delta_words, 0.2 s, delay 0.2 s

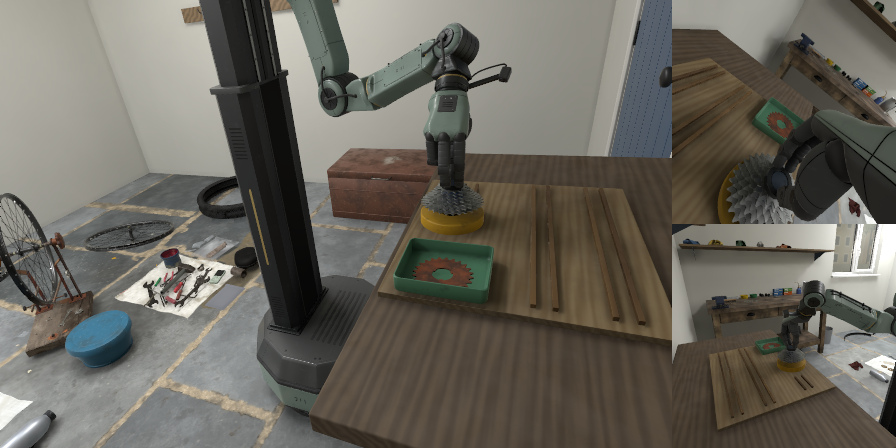R 202 334 760, 0 100 -1, -40 -1 -92, 21, tips 8 37 146, 30 73 148, 8 80 149, -14 51 68. Base. Camera 1298, -6 48 88, 99 12 0

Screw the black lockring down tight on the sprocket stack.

R left 1 down 4 away 2 tipaway 1 cw 17 close 15t514524492i498493498m499486495r500500500 B500500500
